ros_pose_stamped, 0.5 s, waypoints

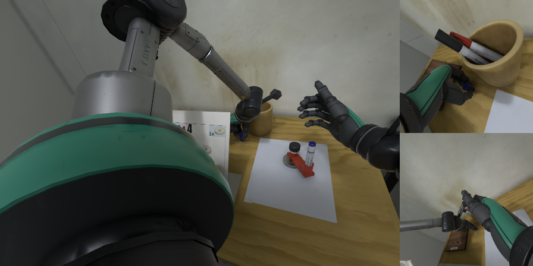R 447 368 193, -56 82 -7, 83 56 -3, 0, tips 64 96 80, 23 80 105, 5 84 111, -13 78 106, -31 68 91. L 413 568 6, 2 -3 -100, 5 -100 3, 9, tips 16 -35 124, 24 -61 126, 6 -56 125, -10 -43 56, -22 -42 51. Base. Head 67 32. Camera 130 83 462, 20 78 -59, 90 -39 -20
right_pose: {position: {x: 0.4466, y: 0.3679, z: 0.1934}, orientation: {x: -0.353, y: -0.641, z: -0.309, w: 0.607}}
right_gripper: {position: 0.0000}
right_thumb: {thumb_x: 0.0642, thumb_y: 0.0956, thumb_z: 0.0796}
right_index: {index_x: 0.0233, index_y: 0.0803, index_z: 0.1051}
right_middle: {middle_x: 0.0051, middle_y: 0.0837, middle_z: 0.1105}
right_ring: {ring_x: -0.0133, ring_y: 0.0784, ring_z: 0.1058}
right_little: {little_x: -0.0314, little_y: 0.0680, little_z: 0.0911}
left_pose: {position: {x: 0.4130, y: 0.5677, z: 0.0057}, orientation: {x: 1.000, y: 0.024, z: 0.010, w: 0.013}}
left_gripper: {position: 0.0089}
left_thumb: {thumb_x: 0.0158, thumb_y: -0.0348, thumb_z: 0.1243}
left_index: {index_x: 0.0235, index_y: -0.0613, index_z: 0.1255}
left_middle: {middle_x: 0.0061, middle_y: -0.0562, middle_z: 0.1251}
left_ring: {ring_x: -0.0104, ring_y: -0.0428, ring_z: 0.0558}
left_little: {little_x: -0.0221, little_y: -0.0421, little_z: 0.0509}
base: {forward: 0.0000, left: 0.0000, turn_left: 0.000}
head: {pan: 1.175, tilt: 0.560}

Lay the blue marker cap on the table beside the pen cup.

right_pose: {position: {x: 0.4455, y: 0.3676, z: 0.1940}, orientation: {x: -0.353, y: -0.641, z: -0.309, w: 0.607}}
right_thumb: {thumb_x: 0.0647, thumb_y: 0.0962, thumb_z: 0.0795}
right_index: {index_x: 0.0234, index_y: 0.0804, index_z: 0.1052}
right_middle: {middle_x: 0.0051, middle_y: 0.0839, middle_z: 0.1106}
right_ring: {ring_x: -0.0137, ring_y: 0.0788, ring_z: 0.1056}
right_little: {little_x: -0.0314, little_y: 0.0682, little_z: 0.0912}
left_pose: {position: {x: 0.4130, y: 0.5677, z: -0.0009}, orientation: {x: 1.000, y: 0.023, z: 0.010, w: 0.013}}
left_gripper: {position: 0.0000}
left_thumb: {thumb_x: 0.0178, thumb_y: -0.0485, thumb_z: 0.1204}
left_index: {index_x: 0.0222, index_y: -0.0501, index_z: 0.1216}
left_middle: {middle_x: 0.0061, middle_y: -0.0543, middle_z: 0.1241}
left_ring: {ring_x: -0.0099, ring_y: -0.0428, ring_z: 0.0556}
left_little: {little_x: -0.0215, little_y: -0.0417, little_z: 0.0509}
